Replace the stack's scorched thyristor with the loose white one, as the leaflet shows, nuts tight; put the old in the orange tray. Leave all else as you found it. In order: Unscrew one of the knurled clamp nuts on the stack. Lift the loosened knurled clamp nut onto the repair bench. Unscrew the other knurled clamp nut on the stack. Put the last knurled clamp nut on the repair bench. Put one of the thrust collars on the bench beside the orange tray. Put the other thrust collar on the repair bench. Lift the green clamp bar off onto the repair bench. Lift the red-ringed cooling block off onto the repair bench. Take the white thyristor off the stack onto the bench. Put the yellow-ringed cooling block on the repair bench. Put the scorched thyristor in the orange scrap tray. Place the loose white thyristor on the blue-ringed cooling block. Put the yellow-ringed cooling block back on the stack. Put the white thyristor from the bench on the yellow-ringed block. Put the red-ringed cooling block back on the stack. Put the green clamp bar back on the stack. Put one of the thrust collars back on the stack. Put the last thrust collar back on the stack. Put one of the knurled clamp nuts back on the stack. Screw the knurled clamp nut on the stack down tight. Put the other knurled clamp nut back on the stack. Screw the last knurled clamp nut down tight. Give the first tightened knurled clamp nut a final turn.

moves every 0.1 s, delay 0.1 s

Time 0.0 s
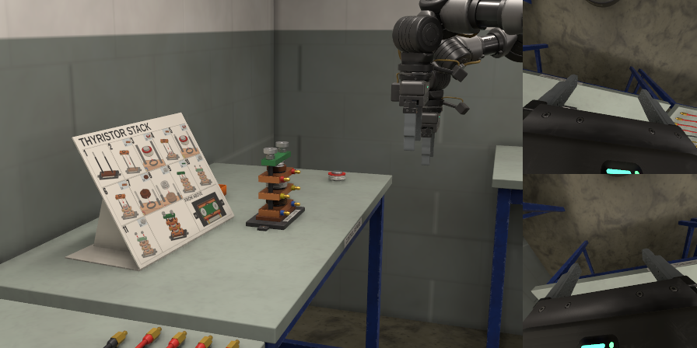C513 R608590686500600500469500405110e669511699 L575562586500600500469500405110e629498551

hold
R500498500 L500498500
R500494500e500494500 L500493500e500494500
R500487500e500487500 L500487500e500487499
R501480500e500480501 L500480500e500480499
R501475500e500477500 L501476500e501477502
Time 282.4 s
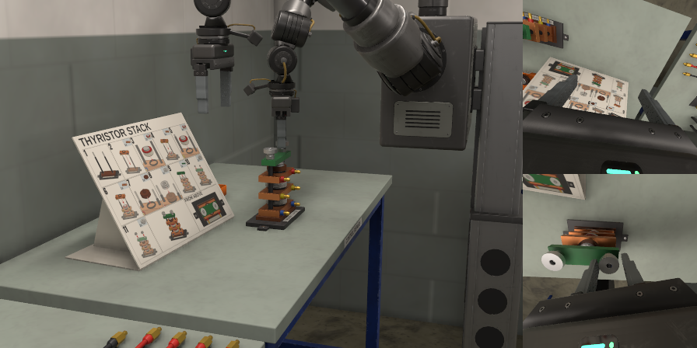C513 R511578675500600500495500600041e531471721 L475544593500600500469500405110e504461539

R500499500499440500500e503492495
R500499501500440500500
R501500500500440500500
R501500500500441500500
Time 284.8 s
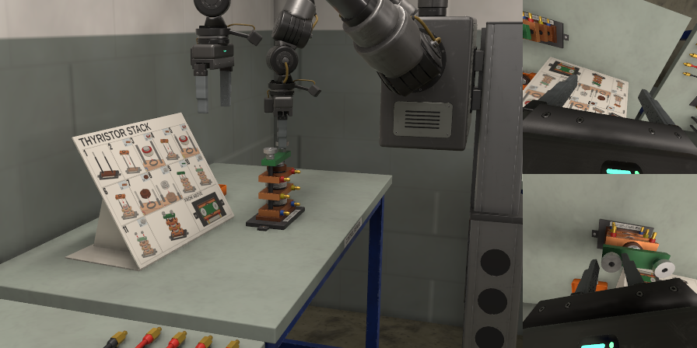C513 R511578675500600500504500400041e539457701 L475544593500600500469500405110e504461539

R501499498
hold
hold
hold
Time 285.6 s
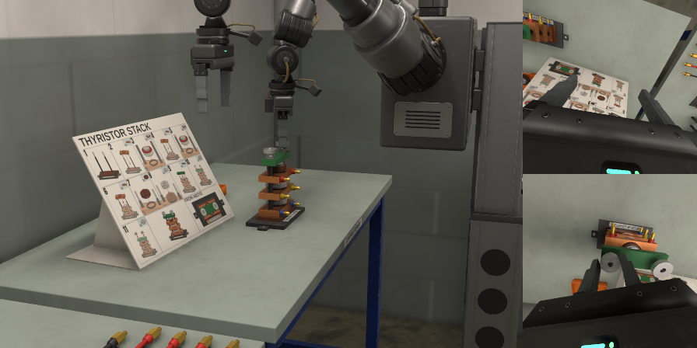C513 R511578674500600500504500400034e539457701 L475544592500600500469500405110e504461539

hold
hold
R500500501500512500493e496505511
R500500500500534500504e489516532
R500500501500552500500e486522539
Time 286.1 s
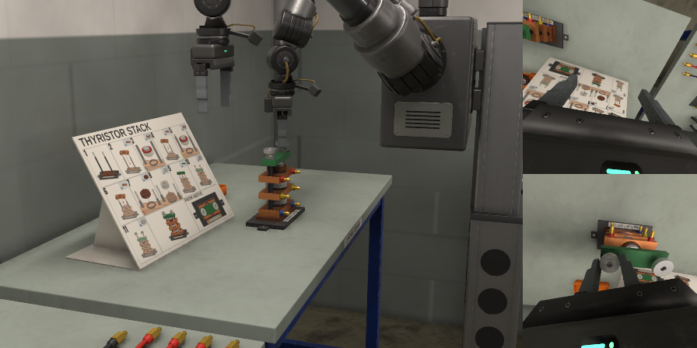C513 R511578674500600500494500400033e538457702 L475544592500600500469500405110e504461539

R500500501499559500500
R500500501499560500500
R500500500500561501500
R500500500500560501500e498505507
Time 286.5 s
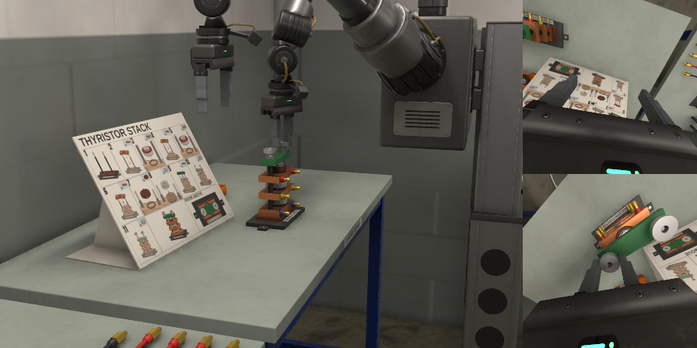C513 R511578674501600500425500434033e534464713 L475544592500600500469500405110e504461539

R500500500500559500500
R500500500500559500500
R500500500500560500500e497506507
R500500500500560500500
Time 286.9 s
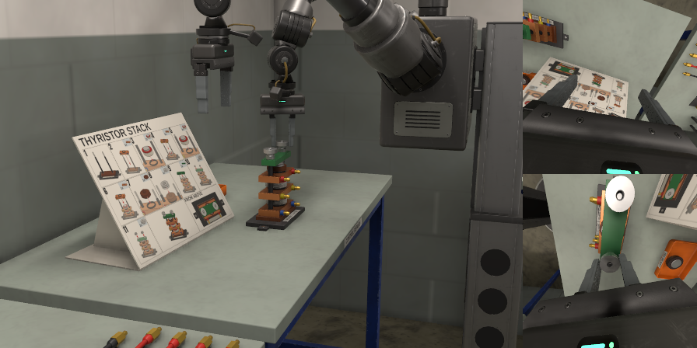C513 R511578674500600500400500508033e533466716 L475544593500600500469500405110e504461539

R500500500500560500500
R500500500500560500500e498505506
R500500501500560500500
R500500501500559500500
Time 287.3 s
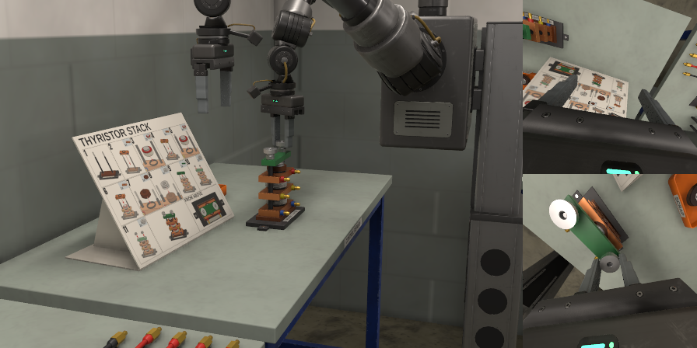C513 R511578674500600500438500578033e532469719 L475544593500600500469500405110e504461539

R500500501500559500500e498506505
R500500501500560500500
R500500501500560500500
R500500501500560500500e498506504
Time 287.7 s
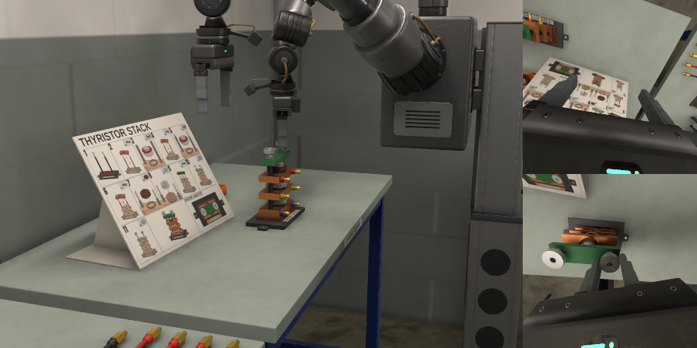C513 R511578674500600500513500599033e531471721 L475544592500600500469500405110e504461539

R500500501500560500500
R500500501500560500500
R500500501500560500500
R500500501500560500500e498506503
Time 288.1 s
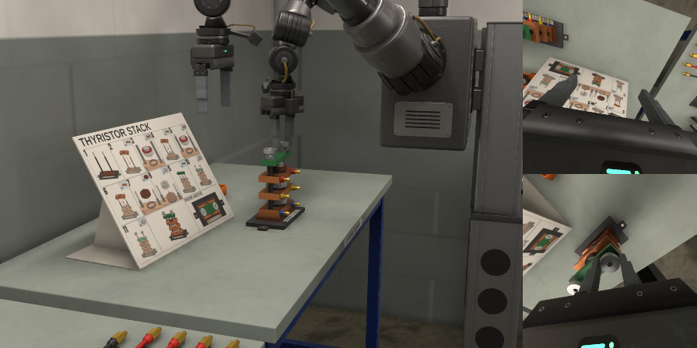C513 R511578674500600500581500558033e530474723 L475544592500600500469500405110e504461539

R500500501500559500500
R500500501500560500500
R500500501500559500500e498506503
R500500501500560500500
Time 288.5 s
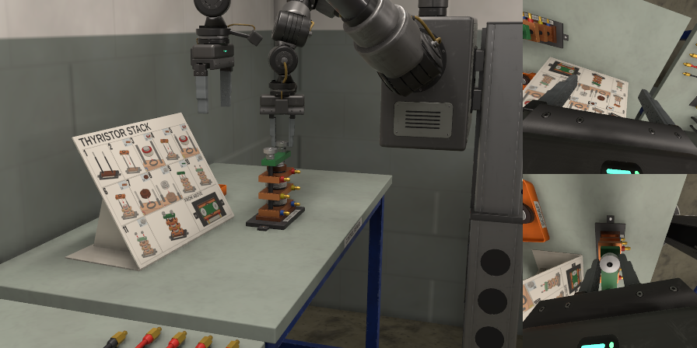C513 R511578674500600500598500482033e529477725 L475544592500600500469500405110e504461539

R500500501500560500500
R500500501500560500500e498506503
R500500501500560500500
R500500501500547500510
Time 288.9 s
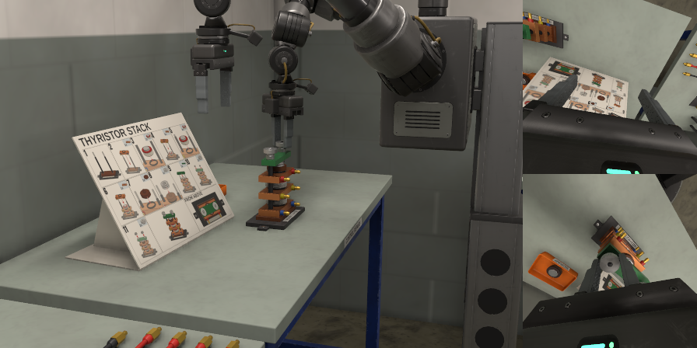C513 R511578674500600500554500416033e528479726 L475544592500600500469500405110e504461539

R500500501500526500508
hold
hold
R501500499500487500500
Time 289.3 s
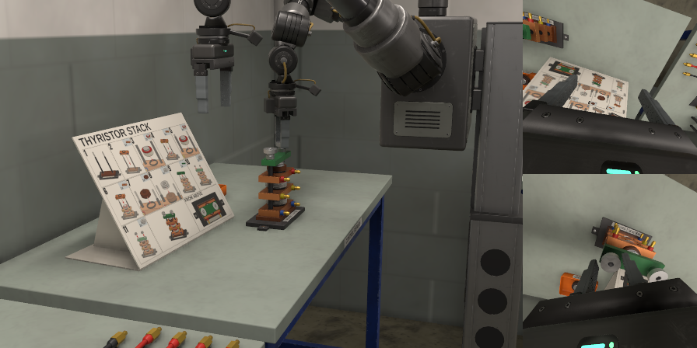C513 R511578675500600500523500403043e528481727 L475544593500600500469500405110e504461539

R501500499500466500500e502493497
R501500500500448500500
R500500500500441500500
R500500500500441499500e502494496
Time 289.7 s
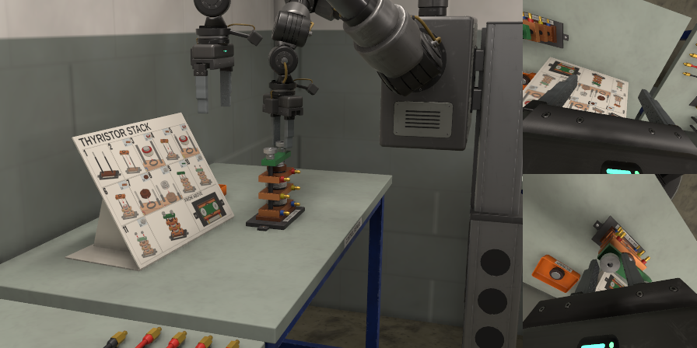C513 R511578674500600500566500425041e528479726 L475544593500600500469500405110e504461539

R500500500500440500500
R500499500500441500500
R501500500500440500500e502492496
R500500500500440500500
